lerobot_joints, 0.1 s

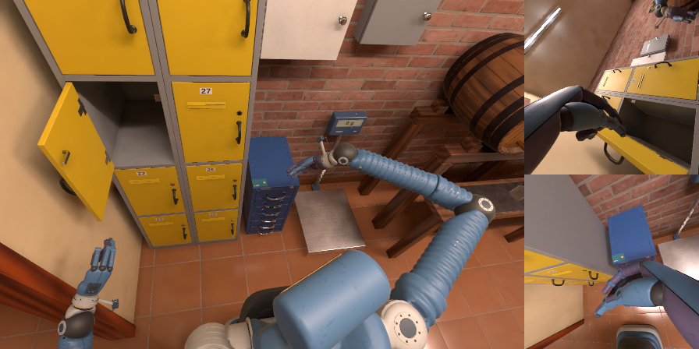R joints 109 59 -96 119 -78 51 -72, 643 -109 383, -19 87 -45, 71 -19 -68, 24, tips 14 22 145, 23 61 142, 6 61 142, -10 62 137. L joints -48 36 58 138 12 28 21, 400 557 399, 100 0 0, 0 57 -82, 0, tips 15 -33 144, 21 -50 143, 1 -35 81, -11 -32 71. Torso joints 256. Camera -3 223 1269, 58 -19 -79, -16 -98 12
{"right_j1.pos": 109.0, "right_j2.pos": 59.4, "right_j3.pos": -95.7, "right_j4.pos": 119.1, "right_j5.pos": -78.1, "right_j6.pos": 51.3, "right_j7.pos": -71.6, "right_grip.pos": 21, "right_thumb_x.pos": 14.3, "right_thumb_y.pos": 22.1, "right_thumb_z.pos": 144.7, "right_index_x.pos": 22.6, "right_index_y.pos": 61.3, "right_index_z.pos": 142.3, "right_middle_x.pos": 5.7, "right_middle_y.pos": 61.0, "right_middle_z.pos": 142.1, "right_ring_x.pos": -10.2, "right_ring_y.pos": 62.0, "right_ring_z.pos": 137.4, "left_j1.pos": -47.6, "left_j2.pos": 36.3, "left_j3.pos": 58.4, "left_j4.pos": 137.7, "left_j5.pos": 12.2, "left_j6.pos": 27.5, "left_j7.pos": 20.6, "left_grip.pos": 0, "left_thumb_x.pos": 15.2, "left_thumb_y.pos": -32.6, "left_thumb_z.pos": 143.8, "left_index_x.pos": 20.7, "left_index_y.pos": -50.3, "left_index_z.pos": 142.6, "left_middle_x.pos": 0.7, "left_middle_y.pos": -34.8, "left_middle_z.pos": 81.4, "left_ring_x.pos": -10.5, "left_ring_y.pos": -31.5, "left_ring_z.pos": 70.6, "t1.pos": 256.0}

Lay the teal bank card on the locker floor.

{"right_j1.pos": 106.9, "right_j2.pos": 59.3, "right_j3.pos": -96.0, "right_j4.pos": 118.4, "right_j5.pos": -67.9, "right_j6.pos": 43.3, "right_j7.pos": -57.9, "right_grip.pos": 21, "right_thumb_x.pos": 14.3, "right_thumb_y.pos": 21.8, "right_thumb_z.pos": 144.7, "right_index_x.pos": 22.6, "right_index_y.pos": 61.5, "right_index_z.pos": 142.3, "right_middle_x.pos": 5.7, "right_middle_y.pos": 61.2, "right_middle_z.pos": 142.1, "right_ring_x.pos": -10.2, "right_ring_y.pos": 61.9, "right_ring_z.pos": 137.4, "left_j1.pos": -47.6, "left_j2.pos": 36.2, "left_j3.pos": 58.3, "left_j4.pos": 137.7, "left_j5.pos": 12.2, "left_j6.pos": 27.6, "left_j7.pos": 20.5, "left_grip.pos": 0, "left_thumb_x.pos": 14.8, "left_thumb_y.pos": -32.9, "left_thumb_z.pos": 143.8, "left_index_x.pos": 21.2, "left_index_y.pos": -50.0, "left_index_z.pos": 142.6, "left_middle_x.pos": 0.5, "left_middle_y.pos": -34.9, "left_middle_z.pos": 81.7, "left_ring_x.pos": -11.2, "left_ring_y.pos": -30.9, "left_ring_z.pos": 71.0, "t1.pos": 256.7}
